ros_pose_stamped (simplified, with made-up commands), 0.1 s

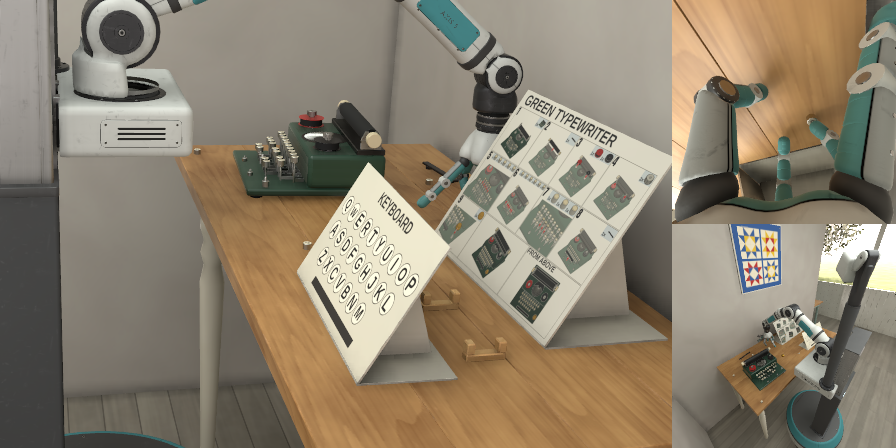R 712 -17 24, 1 -1 -100, 27 -96 1, 71, tips 0 -43 146, 110 -36 132, 25 36 146, -25 35 146, -113 -36 130. Base. Camera -42 -1616 580, 27 91 -33, 96 -26 7
pose: {position: {x: 0.7117, y: -0.0172, z: 0.0239}, orientation: {x: 0.991, y: 0.137, z: 0.003, w: 0.004}}
gripper: {position: 0.0706}
thumb: {thumb_x: 0.0000, thumb_y: -0.0428, thumb_z: 0.1464}
index: {index_x: 0.1104, index_y: -0.0356, index_z: 0.1315}
middle: {middle_x: 0.0252, middle_y: 0.0361, middle_z: 0.1461}
ring: {ring_x: -0.0253, ring_y: 0.0348, ring_z: 0.1465}
little: {little_x: -0.1126, little_y: -0.0362, little_z: 0.1296}
base: {forward: 0.0000, left: 0.0000, turn_left: 0.000}

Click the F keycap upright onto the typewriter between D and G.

pose: {position: {x: 0.7028, y: -0.0009, z: 0.0219}, orientation: {x: 0.991, y: 0.137, z: 0.000, w: 0.002}}
gripper: {position: 0.0695}
thumb: {thumb_x: 0.0000, thumb_y: -0.0422, thumb_z: 0.1464}
index: {index_x: 0.1136, index_y: -0.0366, index_z: 0.1282}
middle: {middle_x: 0.0257, middle_y: 0.0345, middle_z: 0.1468}
ring: {ring_x: -0.0251, ring_y: 0.0346, ring_z: 0.1470}
little: {little_x: -0.1132, little_y: -0.0364, little_z: 0.1292}
